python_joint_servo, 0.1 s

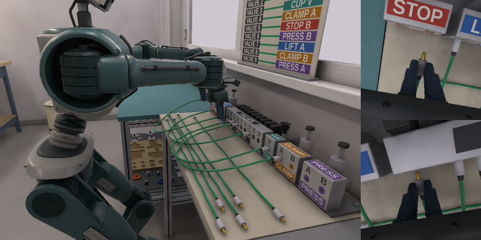R joints 87 -11 -95 59 -101 80 -109, 516 121 857, 21 0 -98, 0 -100 0, 12. L joints 91 60 -92 106 81 -80 46, 490 288 896, 21 -1 -98, 0 -100 1, 12. Torso joints 332. Base. Camera 140 -765 1184, 20 92 -34, 98 -22 0
right.servo_j([1.521, -0.184, -1.663, 1.033, -1.771, 1.402, -1.900])
right.gripper.move(0.012)
left.servo_j([1.585, 1.051, -1.612, 1.843, 1.422, -1.389, 0.810])
left.gripper.move(0.012)
torso.move(0.332)
base.move(0.000, 0.000, 0.000)

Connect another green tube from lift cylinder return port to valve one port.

right.servo_j([1.519, -0.197, -1.662, 0.995, -1.768, 1.398, -1.925])
right.gripper.move(0.000)
left.gripper.move(0.000)
